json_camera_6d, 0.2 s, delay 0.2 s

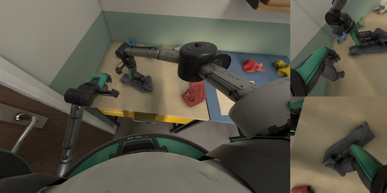R -6 -90 616, 81 46 37, -52 26 81, 5, tips 15 35 125, 21 54 126, 4 54 125, -13 52 121, -29 55 109. L -195 -55 522, -1 22 97, 2 97 -22, 41, tips 15 -19 124, 21 -75 125, 4 -75 125, -13 -75 122, -28 -77 109. Base. Head -8 57. Camera 1321, 1 -47 -88
{"right": {"position": [-0.006, -0.090, 0.616], "rotation": [-0.281, 0.846, -0.452, -0.519, 0.262, 0.814], "gripper": 0.005, "thumb": [0.015, 0.035, 0.125], "index": [0.021, 0.054, 0.126], "middle": [0.004, 0.054, 0.125], "ring": [-0.013, 0.052, 0.121], "little": [-0.029, 0.055, 0.109]}, "left": {"position": [-0.195, -0.055, 0.522], "rotation": [1.000, -0.018, 0.017, 0.021, 0.975, -0.223], "gripper": 0.041, "thumb": [0.015, -0.019, 0.124], "index": [0.021, -0.075, 0.125], "middle": [0.004, -0.075, 0.125], "ring": [-0.013, -0.075, 0.122], "little": [-0.028, -0.077, 0.109]}, "base": [0.000, 0.000, 0.000], "head": [-0.132, 1.001]}

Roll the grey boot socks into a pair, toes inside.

{"right": {"position": [-0.007, -0.091, 0.616], "rotation": [-0.282, 0.847, -0.450, -0.517, 0.261, 0.815], "gripper": 0.011, "thumb": [0.015, 0.033, 0.124], "index": [0.021, 0.062, 0.124], "middle": [0.004, 0.062, 0.125], "ring": [-0.013, 0.061, 0.121], "little": [-0.027, 0.063, 0.109]}, "left": {"position": [-0.195, -0.056, 0.522], "rotation": [1.000, -0.018, 0.017, 0.021, 0.975, -0.223], "gripper": 0.041, "thumb": [0.015, -0.019, 0.124], "index": [0.021, -0.075, 0.125], "middle": [0.004, -0.075, 0.125], "ring": [-0.013, -0.076, 0.122], "little": [-0.028, -0.077, 0.109]}, "base": [0.000, 0.000, 0.000], "head": [-0.132, 1.001]}
